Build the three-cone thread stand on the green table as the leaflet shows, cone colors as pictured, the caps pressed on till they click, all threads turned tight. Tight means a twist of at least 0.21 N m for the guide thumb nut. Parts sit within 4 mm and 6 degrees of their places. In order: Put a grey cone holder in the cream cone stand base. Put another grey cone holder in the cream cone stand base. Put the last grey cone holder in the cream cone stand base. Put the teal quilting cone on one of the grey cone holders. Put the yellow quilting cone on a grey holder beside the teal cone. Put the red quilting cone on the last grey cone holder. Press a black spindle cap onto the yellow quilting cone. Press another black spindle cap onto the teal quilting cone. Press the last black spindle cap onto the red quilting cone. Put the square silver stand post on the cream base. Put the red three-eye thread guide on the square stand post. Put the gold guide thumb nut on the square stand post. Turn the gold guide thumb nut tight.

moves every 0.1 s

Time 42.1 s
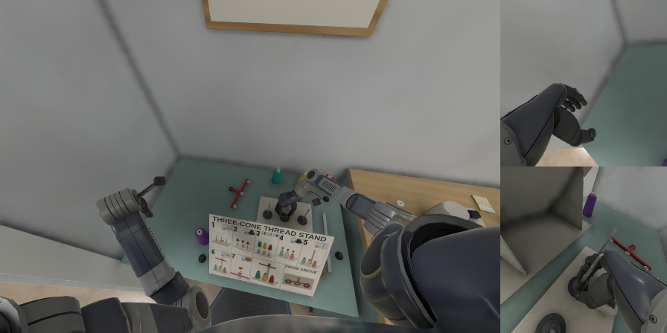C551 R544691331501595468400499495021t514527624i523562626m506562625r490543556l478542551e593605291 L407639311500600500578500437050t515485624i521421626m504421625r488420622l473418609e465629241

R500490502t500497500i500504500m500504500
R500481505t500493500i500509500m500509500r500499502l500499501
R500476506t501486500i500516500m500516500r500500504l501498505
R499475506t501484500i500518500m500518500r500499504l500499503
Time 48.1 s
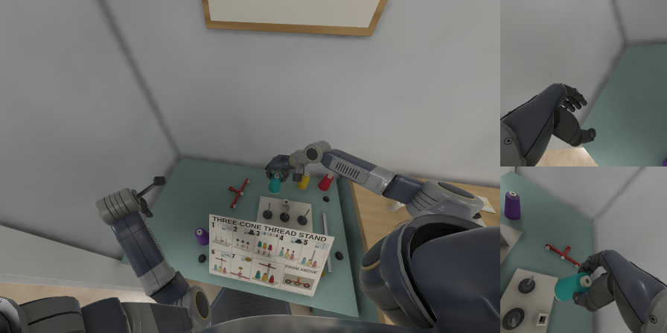C551 R528646352500600501410500543034t515521624i524569625m507570625r490543556l478542551e609584293 L407638311500600500578500437050t515485624i521421626m504421625r488420622l473418609e465629241

R487468457500496501500e514484489
R487474458500495500500
R488483460499493500500
R490496470499494500500
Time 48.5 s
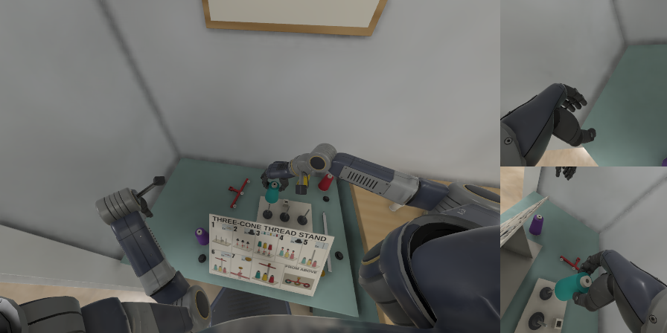C551 R523636335500600501407500536034t515521624i524569625m507570625r490543556l478542551e615578288 L407638311500600500578500437050t515485624i521421626m504421625r488420622l473418609e465628241

R495511486500496500500
R498515497
R500508500
hold
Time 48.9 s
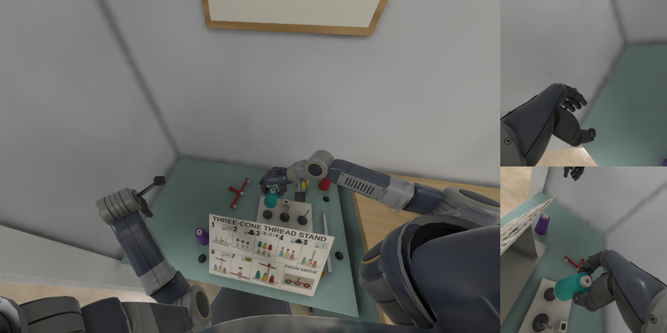C551 R523641333500600501406500533034t515521624i524569625m507570625r490543556l478542551e614581287 L407638311500600500578500437050t515485624i521421626m504421625r488420622l473418609e465628241

Rt503521495i498489497
hold
R499501499499500500500
R498505501
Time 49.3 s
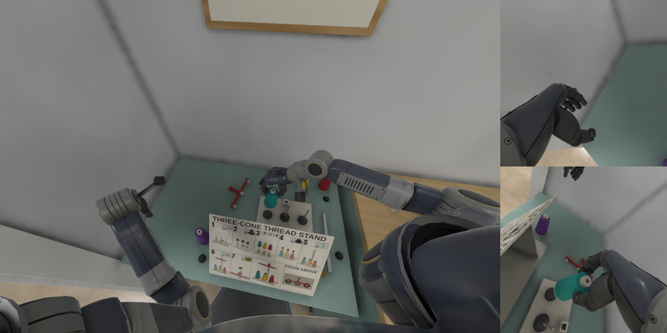C551 R523642333500600500406500533034t515521624i524569625m507570625r490543556l478542551e614581287 L407638311500600500578500437050t515485624i521421626m504421625r488420622l473418609e465628241

R498509501
R499513500
R500515499e497504501
R500515498
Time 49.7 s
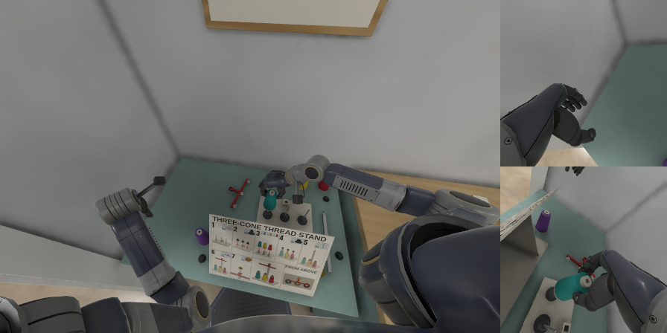C551 R523648334500600500406500533034t515521624i524569625m507570625r490543556l478542551e613584287 L407638311500600500578500437050t515485624i521421626m504421625r488420622l473418609e465629241

R499515498
R499515499
R500517500
R499522499
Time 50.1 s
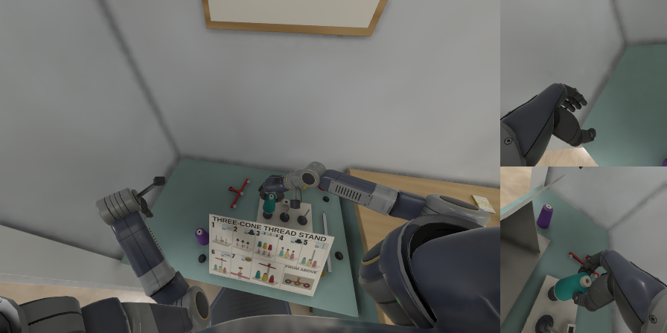C551 R523656334500600500406500533034t516521624i524569625m507570625r490543556l478542551e611587286 L407638311500600500578500437050t515485624i521421626m504421625r488420622l473418609e465629241

R499527499
R500531498
R500529499
R500523499e494508502
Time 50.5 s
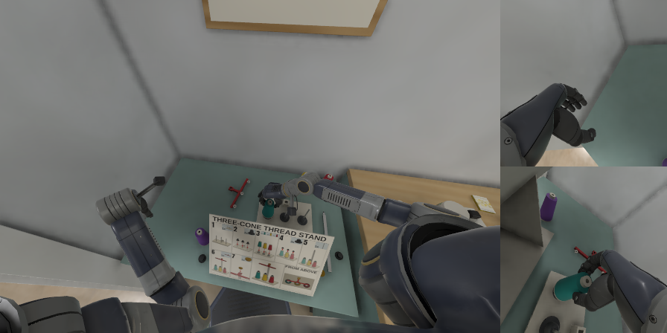C551 R522670334500600499406500533034t516521624i524569625m507570625r490543556l478542551e608594285 L407638311500600500578500437050t515485624i521421626m504421625r488420622l473418609e465628241

R500516499e495505503
R500511499
R499506499500500500500
hold
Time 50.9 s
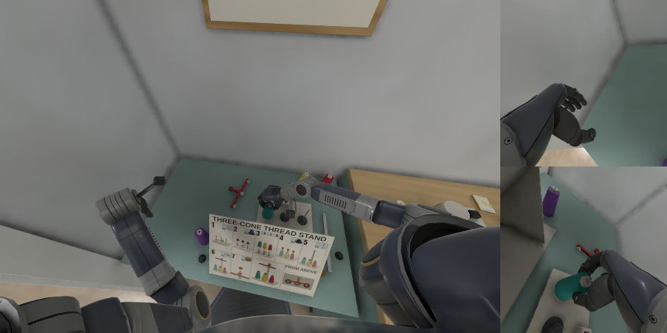C551 R522674334500600499406500533034t516521624i524569625m507570625r490543556l478542551e607596285 L407638311500600500578500437050t515485624i521421626m504421625r488420622l473418609e465628241

hold
R500499499
hold
Rt501511498i499494499m500495499
Rt500501500i500499500m500499500
Rt500499500i500501500m500501500
Rt500498500i500503500m500503500
Rt500497500i500504500m500504500
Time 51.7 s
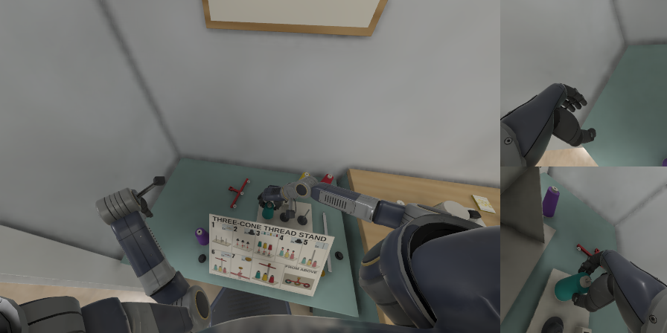C551 R523674334500600499406500533040t515518624i524572626m507573625r490543556l478542551e607596285 L407638311500600500578500437050t515485624i521421626m504421625r488420622l473418609e465628241

Rt500493500i500509500m500508500r500499502l500499501
Rt500490500i500512500m500512500r500498505l501497503
Rt500493500r500499504l500499504
Rr501497504l500499503
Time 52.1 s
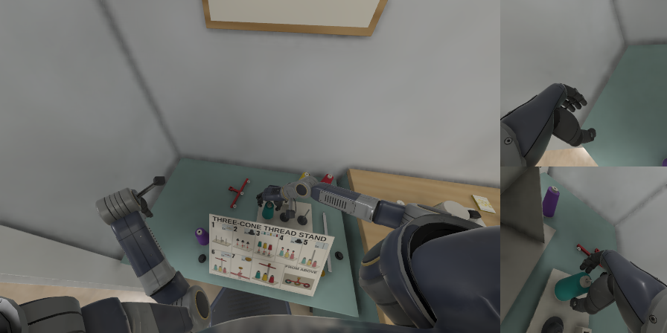C551 R523674334500600499406500533061t515509624i524584626m507584625r490541560l478540554e607596285 L407638311500600500578500437050t515485624i521421626m504421625r488420622l473418609e465628241

Rr501498504l500501504
hold
Rr500500502l501500502
Rr499501502l501499502
hold
